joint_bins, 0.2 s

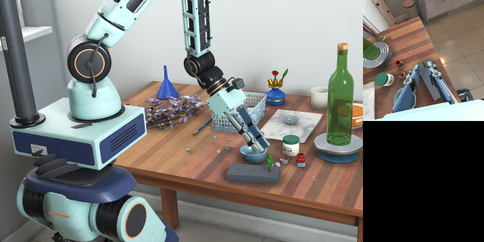R joints 51 39 19 137 70 -48 -15, 274 -354 101, -7 -64 -77, -99 11 0, 24. Torso joints 323. Base. Camera -1011 -832 745, 81 45 -38, 46 -88 -7

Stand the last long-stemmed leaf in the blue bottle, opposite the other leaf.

131 136 124 123 118 129 131 44 128 128 128 128
